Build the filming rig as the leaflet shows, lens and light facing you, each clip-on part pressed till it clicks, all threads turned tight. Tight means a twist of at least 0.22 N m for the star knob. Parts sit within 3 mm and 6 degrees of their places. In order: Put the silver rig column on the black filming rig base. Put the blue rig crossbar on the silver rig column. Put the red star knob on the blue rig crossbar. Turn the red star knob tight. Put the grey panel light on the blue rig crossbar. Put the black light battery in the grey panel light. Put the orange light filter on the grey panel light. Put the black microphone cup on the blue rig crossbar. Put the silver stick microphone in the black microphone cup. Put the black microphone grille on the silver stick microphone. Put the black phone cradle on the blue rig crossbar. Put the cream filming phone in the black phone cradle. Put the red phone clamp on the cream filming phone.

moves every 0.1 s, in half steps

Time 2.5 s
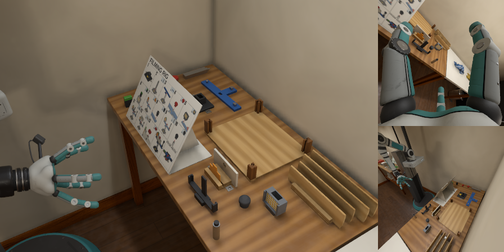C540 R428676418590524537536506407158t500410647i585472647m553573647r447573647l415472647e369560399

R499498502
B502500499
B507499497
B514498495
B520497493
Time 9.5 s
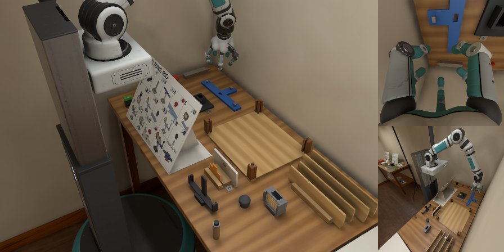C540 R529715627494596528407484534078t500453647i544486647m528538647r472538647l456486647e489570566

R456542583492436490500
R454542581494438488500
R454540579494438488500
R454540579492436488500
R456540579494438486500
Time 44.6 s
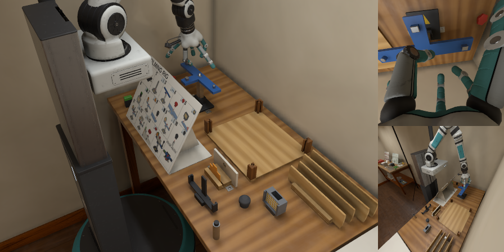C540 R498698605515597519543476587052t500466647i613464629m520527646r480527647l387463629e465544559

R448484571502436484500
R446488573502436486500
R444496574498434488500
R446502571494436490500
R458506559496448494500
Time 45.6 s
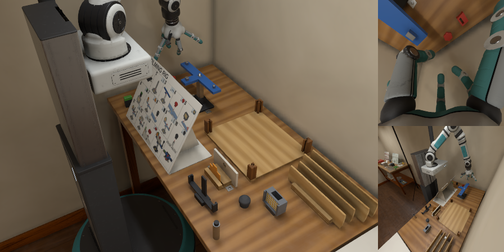C540 R477702635501597525455478586052t500466647i613464629m520527646r480527647l387463629e457551573

R471542545490456516500
R477550539486462518500
R487570520490476514500
R494588504496490508500
R498584496
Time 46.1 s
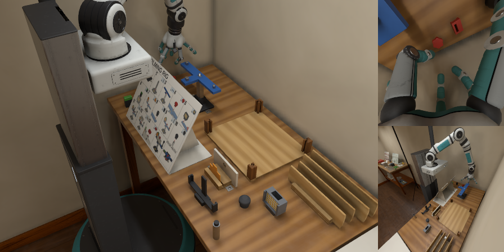C540 R472722642484598515438478575052t500466647i613464629m520527646r480527647l387463629e462569586

R500566496500500500500
R500536496
hold
hold
R500496498
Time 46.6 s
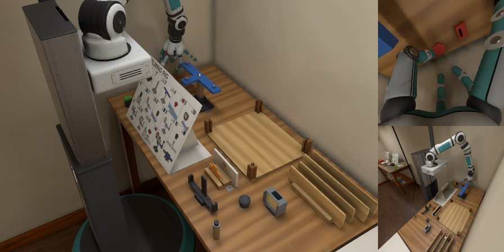C540 R473728642484598515438478575052t500466647i613464629m520527646r480527647l387463629e464577589

hold
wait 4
R498522498
R496546498
R496558498
R496554500
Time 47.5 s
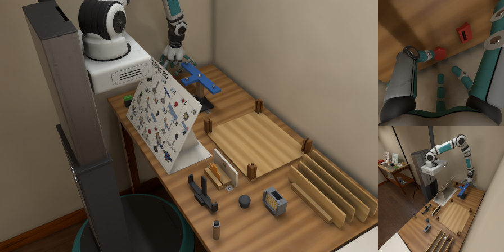C540 R472737642484598515438478575052t500466647i613464629m520527646r480527647l387463629e465584592

R494552500
R496548500
R498528498
hold
hold
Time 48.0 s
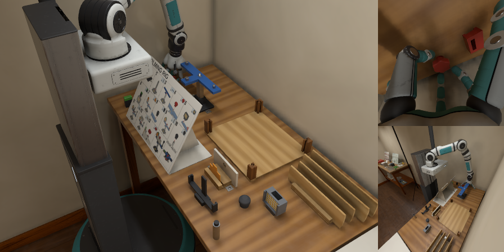C540 R472747643484598515438478575052t500466647i613464629m520527646r480527647l387463629e465593594

R498498498
Rt500502500m499499500r501498500
Rt500505500m497496500r504496500
R500500498t500508500m495494500r505493500
Rt500510500m494492500r506491500
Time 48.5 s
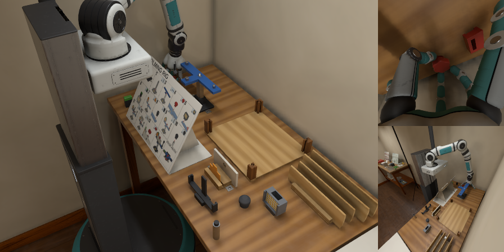C540 R471747643484598515438478575040t500473647i613464629m517523646r483523647l387463629e465593594

R500502498t500505500m496495500r503495500
Rt500503500m499498500r504495500
Rt500511494i499500502m494492495r506492495l502501502
R498500496t500522487i497501503m488484489r512484489l506502505
Rt500527483i494502505m485480486r515480485
R498496496t500521488i494502505m489484490r511485489l506502505
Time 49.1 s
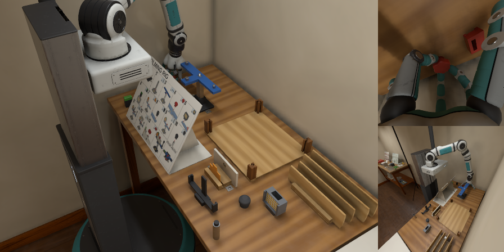C540 R471748643484598515438478575031t500477646i610464632m514520646r486519646l392465633e465593594

R500486496t500520489i494502505r511485490l506502505
R502474496i494502505l506502505
R502466496t500520488i494502504l506502504
R502468494i494502504l506502504
R502480496i493502504l507502504
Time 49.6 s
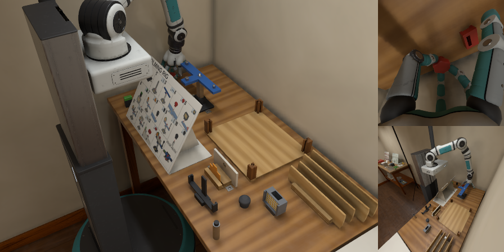C540 R472741642484598515438478575032t500477646i601468639m515520646r486519646l400468639e465588593

Ri493502504l507502504
Ri493502504l507502504
Ri494502503l506502503
R498492498502500498500i495502503
R498466498506502494500
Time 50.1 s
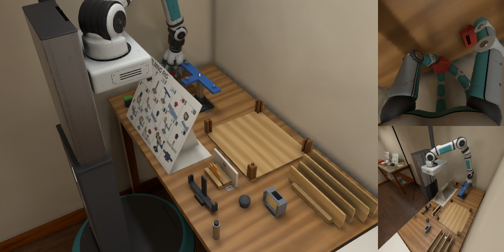C540 R472741642485598516438478575031t500477646i591470644m515520646r486519646l410471645e465587593

R498436496512506488500
R500410492514508482500
R502402488511510480500
R502412488510510484500t500522487i499500500m488483489r512484489
R502430488506508488500t500524485m486481487r513482487
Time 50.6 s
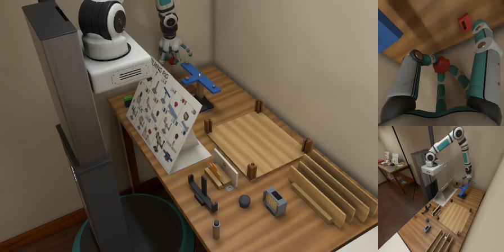C540 R473719641501596527440479577031t500477646i589471645m515520646r486519646l410471645e457565585

R502450490502506492500t500527482m485479485r515480485
R502464492500504494500t500528481m484478484r515479484
R502470492500504496500t500523486i499500501m487482488r513483488l502501501
R504470490500504496500t500520489m488485491r511485491
R506458484500506496500
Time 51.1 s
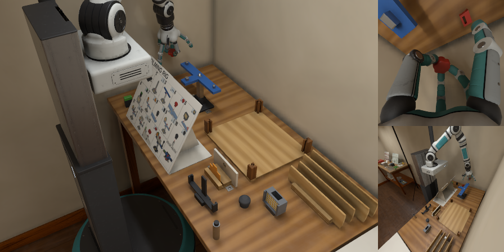C540 R474708640507596528443481580031t500477646i588471646m515520646r487519646l411471645e454557579

R511442480500510498500
R521428465500514500500i501500499m489484490l500499500
R533420449500518502500
R540424437502522502500t500521487m488483489r512484489
R546434429502524502500t500524485m486481487r513481487l499500500
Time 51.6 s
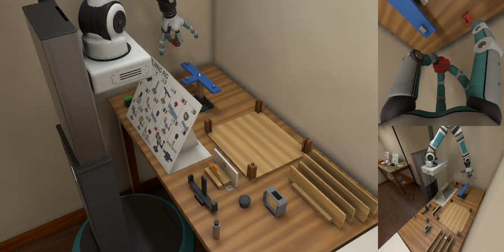C540 R481689629511596527455481587031t500477646i589471645m515520646r486519646l412471645e452542564

R552452423500526502500t500527483m485479485r515479485
R556468418498528504500t500528481m484478484r516479484
R558488414496530506500
R560502412496532508500
R560518412498530512500
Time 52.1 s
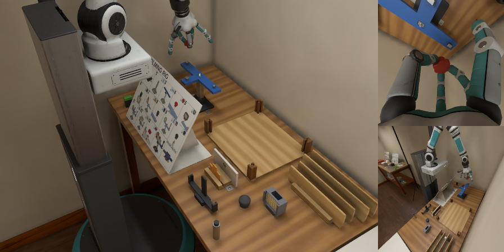C540 R496683607513597522481480596031t500477645i589471645m514520646r487519646l411471645e456536550

R556534418498528516500
R540560439498522518500t500525484m485480486r514480486
R525580463498514518500t500526483m485479485
R512580482498508512500t500525484i499500501m485480486
R502564492498504506500t500526483m485479485r515480485
